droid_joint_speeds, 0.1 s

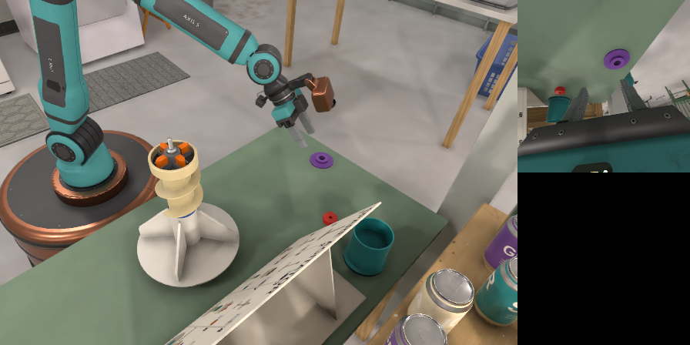R joints -22 9 111 -14 27 21, 777 258 105, 56 10 -82, -19 98 -1, 58. Base. Camera 1092 -475 724, -39 61 -69, 84 55 2

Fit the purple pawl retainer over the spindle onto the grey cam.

[-0.01, 0.07, 0.02, 0.42, -0.13, -0.64, 0.47, 0.000, 0.000, 0.00]
